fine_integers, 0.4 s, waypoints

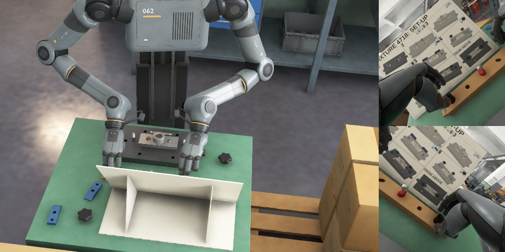R 417 -192 46, 20 -3 -98, 96 -18 21, 32, tips 17 23 124, 26 71 125, 6 71 125, -13 40 66. L 469 39 74, 20 -7 -98, -92 33 -21, 32, tips 17 -23 124, 26 -71 125, 6 -71 125, -13 -40 67. Base. Camera 1655 -152 1350, -74 12 -67, 12 99 5
41664,-19182,4587,22920,19068,2095,3185,1702,2273,12365,2570,7091,12487,560,7127,12482,-1312,4031,6629,46903,3924,7419,-17295,24630,-2656,3178,1718,-2275,12381,2571,-7100,12484,560,-7106,12461,-1311,-4027,6669,0,0,0

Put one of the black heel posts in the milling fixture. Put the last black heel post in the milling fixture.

41609,-19207,4119,22905,19066,2115,3184,1708,2239,12370,2555,7109,12490,560,7142,12488,-1316,4030,6639,46932,4111,4139,-17184,24723,-2596,3091,1710,-2234,12364,2538,-7123,12486,560,-7125,12467,-1313,-3998,6691,-3,-1,-2
